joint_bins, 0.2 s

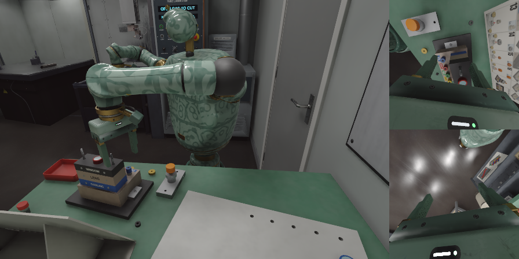R joints 37 102 -7 139 152 -117 85, 294 -361 186, 0 0 -100, 0 100 0, 110. L joints 126 43 -112 92 -103 105 112, 527 254 175, -1 -1 -100, 98 19 -1, 77. Torso joints 289. Base. Camera 659 779 497, -54 -72 -44, -79 61 -2

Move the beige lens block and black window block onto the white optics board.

127 128 130 128 128 128 129 255 115 99 135 91 129 129 173 177 128 128 128 128
